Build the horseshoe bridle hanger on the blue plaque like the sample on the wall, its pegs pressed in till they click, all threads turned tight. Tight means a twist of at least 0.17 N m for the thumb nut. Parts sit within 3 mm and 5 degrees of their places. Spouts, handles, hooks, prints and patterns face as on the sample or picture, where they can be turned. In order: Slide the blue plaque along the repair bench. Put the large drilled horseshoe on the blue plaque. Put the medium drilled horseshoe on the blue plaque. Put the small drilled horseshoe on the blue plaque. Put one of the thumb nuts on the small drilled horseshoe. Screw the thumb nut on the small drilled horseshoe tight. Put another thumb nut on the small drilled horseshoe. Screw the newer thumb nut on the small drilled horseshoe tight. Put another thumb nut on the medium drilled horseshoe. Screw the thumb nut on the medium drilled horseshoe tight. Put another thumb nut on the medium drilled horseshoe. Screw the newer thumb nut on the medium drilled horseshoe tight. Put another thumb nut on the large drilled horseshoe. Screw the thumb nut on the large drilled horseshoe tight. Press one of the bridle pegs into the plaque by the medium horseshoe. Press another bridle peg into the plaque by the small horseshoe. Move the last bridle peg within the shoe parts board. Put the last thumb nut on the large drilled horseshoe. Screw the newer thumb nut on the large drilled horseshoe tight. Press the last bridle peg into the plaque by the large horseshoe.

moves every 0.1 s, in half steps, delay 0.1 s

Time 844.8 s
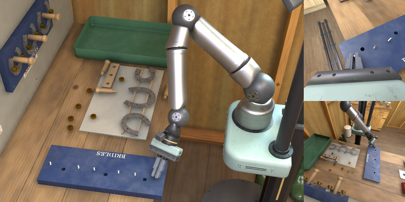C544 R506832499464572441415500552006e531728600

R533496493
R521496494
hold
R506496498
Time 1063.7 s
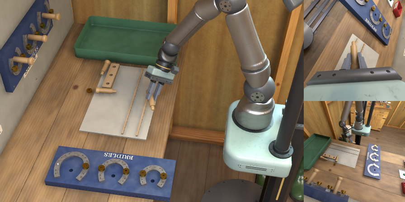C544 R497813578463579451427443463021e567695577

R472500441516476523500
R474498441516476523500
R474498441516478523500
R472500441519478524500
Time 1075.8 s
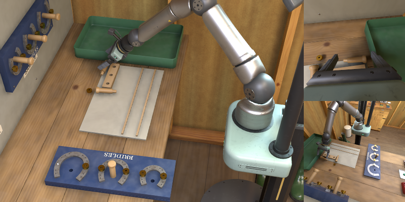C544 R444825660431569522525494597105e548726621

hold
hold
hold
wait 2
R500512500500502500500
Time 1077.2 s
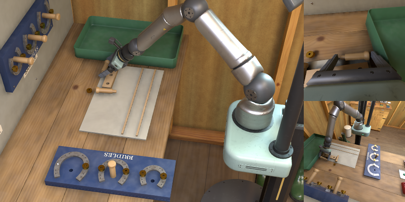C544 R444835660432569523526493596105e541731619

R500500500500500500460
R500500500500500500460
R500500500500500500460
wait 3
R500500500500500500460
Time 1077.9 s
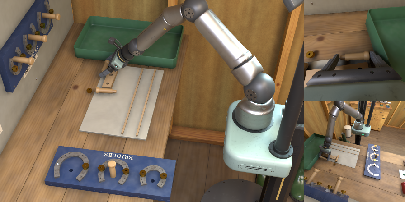C544 R444835660432569523526493596090e541731619

R500500500500500500490
R500500500500500500490
R500500500500500500490
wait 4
R500490500
R501478498
R503458489500498500500
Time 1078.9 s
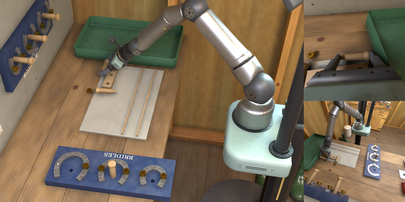C544 R444832660432569523526493596090e542729619

R504446474500496500500
R509458446500490500500
R514478420498486501500
R517492407498484501500
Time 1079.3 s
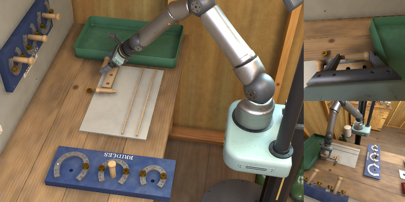C544 R447824646430569517518493598090e547720614

R518498402500482500500
R517500400500482500500e502472458
R518500402500484500500e503474462
R518500402500484500500e502478460
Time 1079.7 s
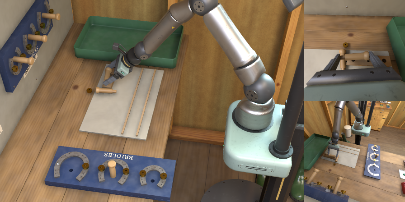C544 R450824627428569509507493600090e547714604

R517502400499482498500e502480460
R517502400499482498500e500480461
R518500402498484501500e500482461
R518502404498484501500e500486461
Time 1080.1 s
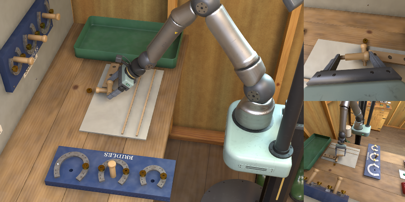C544 R455824602428569498492494599090e548709595

R516508411500484500500e495490464
R513524432500488500500e483504475
R509538456500492500500
R505538478
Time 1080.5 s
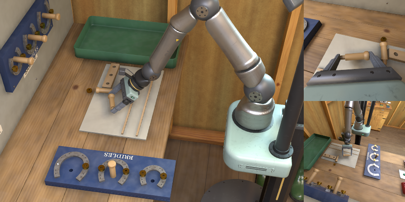C544 R458829589428569493484494599090e544710589

R500528494
R500520500
R500514500
R500512500
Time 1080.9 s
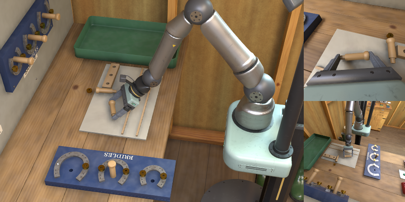C544 R458834588428569493484494598090e540713588

R500510500
R500506500
R500502500
hold
hold
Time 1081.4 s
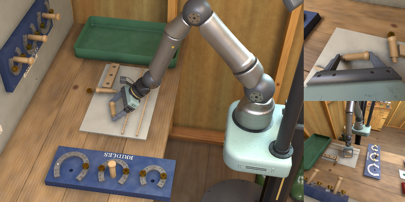C544 R458835588428569493484493598090e539714588

R500502500500498500519
hold
hold
hold
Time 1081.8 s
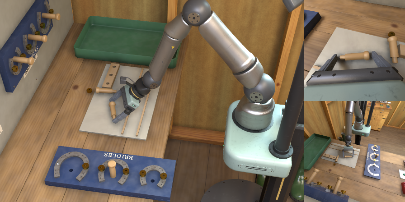C544 R458836588428569492483493598109e539714588

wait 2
R500486500
R500472500499500498491
R500460500501492496500
R498456499504480493487
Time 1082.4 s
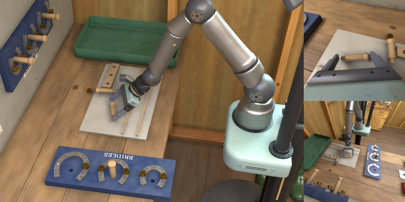C544 R458830588429570491480493598100e544710589

R500470500505474488500
R502490499505470486486
R502502499505472488500
R499502502504476493500
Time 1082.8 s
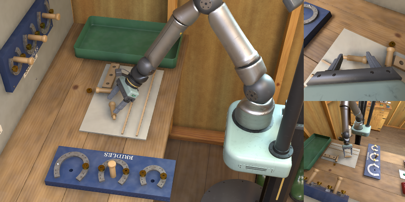C544 R458827588439577480460492591073e552713609

R496500501503478495500
R497494505503478495487
R499496498502470491500
R499500498502464491491
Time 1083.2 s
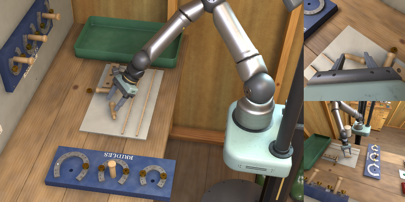C544 R458826589448581472443492582060e560736638

R502502499500462492500
R501500496498460494496
R499500498497462495500
R500500500497462495500
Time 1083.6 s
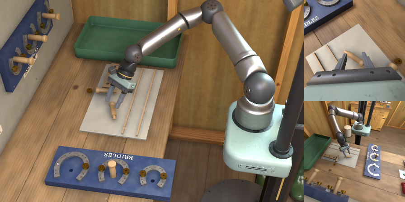C544 R458826589463583458421496562047e560755648

R502500499495462497500
R502500499494462500500
R500500500492464500500
R500500500492464500500
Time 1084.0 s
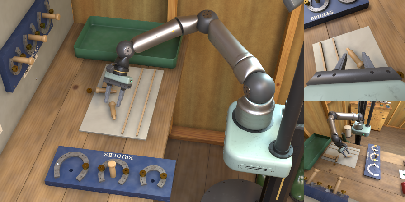C544 R458826589480580444406500534047e556768649

R501498502490464503500
R500498500490466503500
R500500500492474502500
R500500500496484501500
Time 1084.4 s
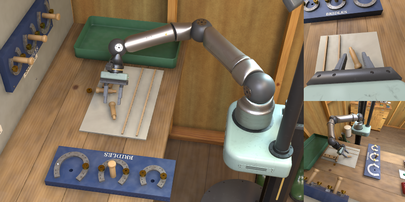C544 R458826589492576436401500513047e551776648

R501502502
R500504500499498498500
hold
R500502500
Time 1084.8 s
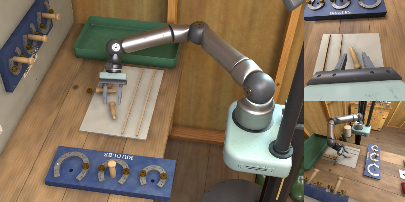C544 R458826589494576435400500509047e550777647

R500502500
hold
hold
hold
R500510500
